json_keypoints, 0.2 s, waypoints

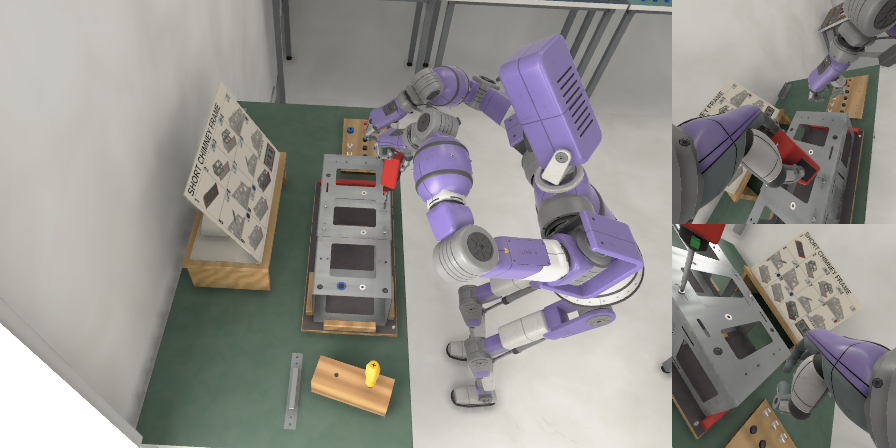R 490 -303 220, 13 -17 -98, 93 36 6, 7, tips 17 31 107, 18 62 108, 7 44 74, -10 40 66. L 468 -80 339, 2 -1 -100, -74 67 -2, 34, tips 25 -20 124, 23 -72 125, 5 -67 124, -10 -43 55. Base. Camera 594 815 1211, 1 -62 -78, -100 -4 3
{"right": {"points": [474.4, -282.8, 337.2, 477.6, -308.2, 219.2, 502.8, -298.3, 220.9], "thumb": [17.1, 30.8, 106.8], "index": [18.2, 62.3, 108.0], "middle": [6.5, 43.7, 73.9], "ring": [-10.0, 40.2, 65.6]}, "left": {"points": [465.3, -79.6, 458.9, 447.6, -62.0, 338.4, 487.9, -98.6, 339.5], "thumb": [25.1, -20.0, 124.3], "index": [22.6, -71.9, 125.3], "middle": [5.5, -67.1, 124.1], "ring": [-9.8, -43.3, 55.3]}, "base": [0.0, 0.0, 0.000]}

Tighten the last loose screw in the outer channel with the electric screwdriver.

{"right": {"points": [474.4, -283.3, 337.3, 477.4, -308.6, 219.3, 503.1, -298.6, 221.0], "thumb": [17.2, 29.9, 106.9], "index": [18.2, 62.2, 108.0], "middle": [6.5, 43.5, 73.5], "ring": [-10.1, 40.5, 65.0]}, "left": {"points": [464.5, -80.9, 459.1, 453.0, -68.3, 338.7, 482.0, -95.3, 339.6], "thumb": [16.7, -62.0, 107.3], "index": [21.7, -50.4, 119.2], "middle": [5.7, -53.3, 118.1], "ring": [-9.8, -42.8, 55.7]}, "base": [0.0, -0.1, 0.000]}
